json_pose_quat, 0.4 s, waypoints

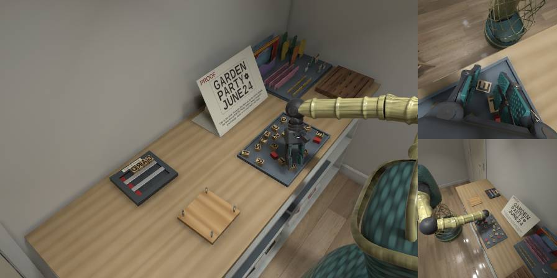R 537 -587 69, -34 26 -91, 61 79 0, 38. Base. Camera 124 343 1149, 50 -50 -71, -70 -71 1
{"arm": {"position": [0.537, -0.587, 0.069], "rotation": [0.206, -0.315, -0.924, -0.070], "gripper": 0.038}, "base": [0.000, 0.000, 0.000]}

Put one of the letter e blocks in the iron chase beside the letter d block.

{"arm": {"position": [0.537, -0.587, 0.050], "rotation": [0.207, -0.310, -0.925, -0.068]}}
